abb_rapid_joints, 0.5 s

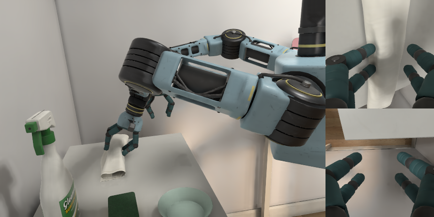R joints 112 15 -117 64 118 -81 4, 571 -97 86, 0 0 -100, 78 62 0, 49, tips 19 -33 131, 19 33 131, -19 32 131, -19 -33 131. L joints 112 18 -124 84 -91 71 103, 585 139 32, 33 27 -91, 71 56 43, 44, tips 19 47 131, 19 -14 131, -19 -14 131, -19 48 131. Torso joints 561. Base. Camera 37 694 399, 52 -80 -29, -85 -53 -7
T_ROB_R: MoveAbsJ [112.1,14.8,-117.2,64.4,118.3,-81.4,3.9], vmax, fine, tool0;
T_ROB_R: g_MoveTo 49.4;
T_ROB_R: Set_thumb [18.5,-33.0,130.9];
T_ROB_R: Set_index [18.6,32.6,130.9];
T_ROB_R: Set_middle [-18.6,32.5,130.7];
T_ROB_R: Set_ring [-18.6,-32.8,130.8];
T_ROB_L: MoveAbsJ [112.5,18.0,-123.9,84.4,-91.0,71.4,102.9], vmax, fine, tool0;
T_ROB_L: g_MoveTo 44.4;
T_ROB_L: Set_thumb [18.5,46.8,130.7];
T_ROB_L: Set_index [18.6,-13.8,130.8];
T_ROB_L: Set_middle [-18.6,-13.8,131.2];
T_ROB_L: Set_ring [-18.6,47.5,130.9];
Set_torso [561.3];
Set_base [0.0,0.0,0.0];

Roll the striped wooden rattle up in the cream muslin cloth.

T_ROB_R: MoveAbsJ [112.0,14.6,-117.2,64.2,118.3,-81.5,3.8], vmax, fine, tool0;
T_ROB_R: g_MoveTo 49.8;
T_ROB_R: Set_thumb [18.5,-33.2,130.8];
T_ROB_R: Set_index [18.6,33.3,130.9];
T_ROB_R: Set_middle [-18.6,33.1,130.7];
T_ROB_R: Set_ring [-18.6,-32.9,130.8];
T_ROB_L: MoveAbsJ [110.5,19.2,-121.5,82.1,-86.1,71.7,98.4], vmax, fine, tool0;
T_ROB_L: g_MoveTo 43.9;
T_ROB_L: Set_thumb [18.5,46.7,131.2];
T_ROB_L: Set_middle [-18.6,-13.7,131.1];
T_ROB_L: Set_ring [-18.6,46.9,130.7];
Set_base [0.1,0.0,0.0];
